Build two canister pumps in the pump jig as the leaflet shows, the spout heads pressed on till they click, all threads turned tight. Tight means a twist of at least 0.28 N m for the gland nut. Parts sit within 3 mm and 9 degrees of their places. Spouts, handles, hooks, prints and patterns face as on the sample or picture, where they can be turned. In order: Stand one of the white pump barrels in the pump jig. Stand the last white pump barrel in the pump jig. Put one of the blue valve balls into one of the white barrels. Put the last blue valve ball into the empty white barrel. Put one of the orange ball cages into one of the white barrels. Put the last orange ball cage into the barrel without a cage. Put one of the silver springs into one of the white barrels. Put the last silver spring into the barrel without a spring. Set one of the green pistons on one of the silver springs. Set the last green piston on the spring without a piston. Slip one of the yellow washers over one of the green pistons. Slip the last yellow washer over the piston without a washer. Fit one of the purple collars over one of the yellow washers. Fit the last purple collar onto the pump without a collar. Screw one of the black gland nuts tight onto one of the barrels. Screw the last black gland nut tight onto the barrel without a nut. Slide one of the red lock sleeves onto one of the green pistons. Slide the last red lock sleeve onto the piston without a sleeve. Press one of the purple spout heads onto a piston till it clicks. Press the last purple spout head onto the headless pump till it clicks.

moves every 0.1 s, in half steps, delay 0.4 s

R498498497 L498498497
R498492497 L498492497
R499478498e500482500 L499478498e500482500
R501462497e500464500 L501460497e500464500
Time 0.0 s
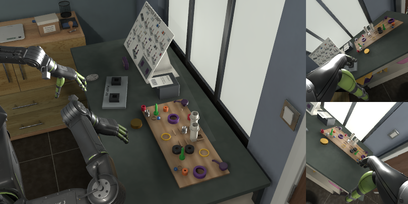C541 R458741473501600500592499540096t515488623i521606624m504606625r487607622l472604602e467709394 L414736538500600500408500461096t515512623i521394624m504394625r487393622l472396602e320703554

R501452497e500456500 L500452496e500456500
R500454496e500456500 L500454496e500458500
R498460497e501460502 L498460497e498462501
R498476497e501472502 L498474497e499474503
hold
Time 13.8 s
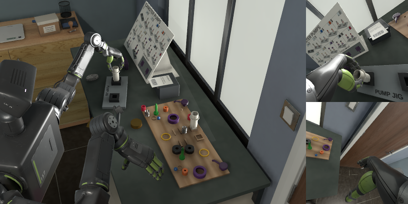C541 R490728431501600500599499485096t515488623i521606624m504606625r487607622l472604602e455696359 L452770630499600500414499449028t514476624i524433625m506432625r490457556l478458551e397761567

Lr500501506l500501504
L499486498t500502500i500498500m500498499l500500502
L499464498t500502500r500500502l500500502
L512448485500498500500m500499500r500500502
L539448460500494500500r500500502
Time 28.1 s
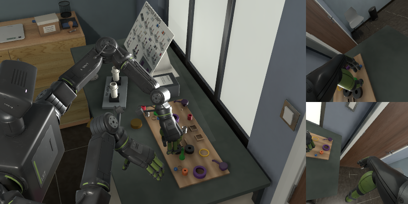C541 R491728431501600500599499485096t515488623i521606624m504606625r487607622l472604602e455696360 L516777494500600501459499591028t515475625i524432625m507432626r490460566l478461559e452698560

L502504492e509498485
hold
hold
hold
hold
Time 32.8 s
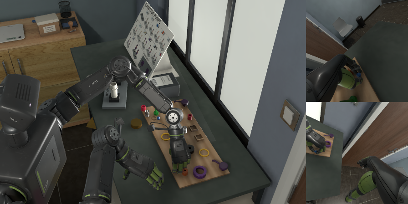C541 R490741431501600500599499485096t515488623i521606624m504606625r487607622l472604602e455709360 L523793483500600500480500598012t515469625i524443625m506442626r490460565l478461559e466710545

L412464547e426474562
L411466554e418482562
L415468557
L419470559
L436476549
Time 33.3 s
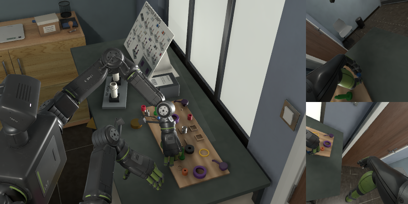C541 R490741431501600500599499485096t515488623i521606624m504606625r487607622l472604602e455709360 L514787487500600500480500598011t515468625i524443625m506442626r490459562l479460555e456705553

L455482537
L466486533e452546532
L466486533
L468486532e455554526
L472488527e463518513
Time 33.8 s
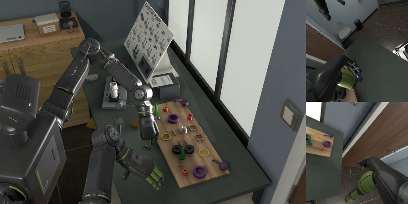C541 R490741431501600500599499485096t515488623i521606624m504606625r487607622l472604602e455709360 L490778502501600499479501598011t515468625i524443625m506442626r490459561l479460555e431707570

L474488523e468474501
L475488525e467458497
L475488525e466456495
L475488525
L469486538
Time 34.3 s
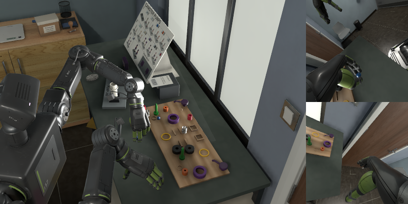C541 R490740431501600500599499485096t515488623i521606624m504606625r487607622l472604602e455709360 L481775511501600499480501598011t515468625i524443625m506442626r490459561l479460555e419718577

L456480562
L444474581
L443474587
L448476591501502502500e433476483
L454476594e445490487
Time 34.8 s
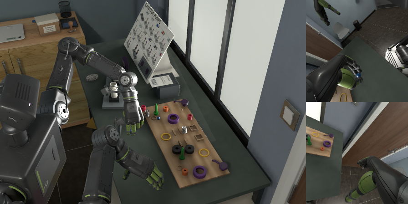C541 R490741431501600500599499485096t515488623i521606624m504606625r487607622l472604602e455709360 L475772518500600500480500598011t515468625i524443625m506442626r490459561l479460555e408707575

L460478595
L465480599
L470480600e479522504
L476482602e489528509
L481486603
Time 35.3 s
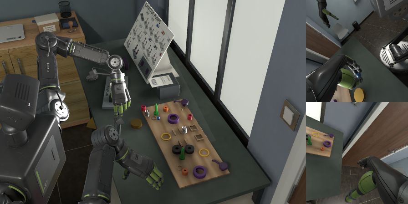C541 R490740431501600500599499485096t515488623i521606624m504606625r487607622l472604602e455709360 L461767540501600500480500598011t515468625i524443625m506442626r490459561l479460555e387699571

L487488604
L493494603
L499500602
L502508588e554522519
L505520558e542516512
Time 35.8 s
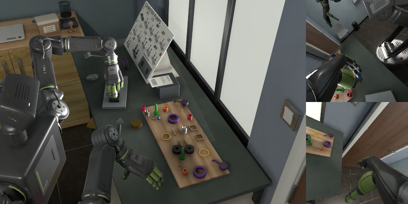C541 R490740431501600500599499485096t515488623i521606624m504606625r487607622l472604602e455709360 L452761570501600499480501598011t515468625i524443625m506442626r490459561l479460555e382703571

L504522530
L502512511
hold
hold
hold
